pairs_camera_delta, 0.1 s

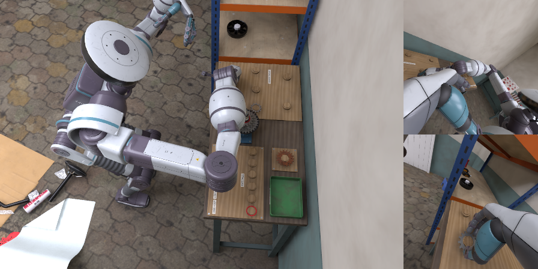R 137 -231 1828, 2 47 88, 47 -78 41, 36, tips 21 30 153, 33 85 154, 9 89 155. L -124 -422 1587, -51 85 -9, -86 -51 7, 119, tips 21 14 152, 30 -130 154, 6 -130 154. Base. Camera 2341, -2 -48 -88

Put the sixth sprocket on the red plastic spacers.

R: position x=+0 y=-3 z=-8 grip=-15 thumb thumb_x=+1 thumb_y=+15 thumb_z=-3 index index_x=-1 index_y=-6 index_z=-1 middle middle_x=+0 middle_y=-8 middle_z=-3 | L: position x=+0 y=+0 z=+0 thumb thumb_x=+0 thumb_y=+0 thumb_z=+0 index index_x=+0 index_y=+0 index_z=+0 middle middle_x=+0 middle_y=+0 middle_z=+0 | base forward=+0 left=+0 turn_left=+0.0
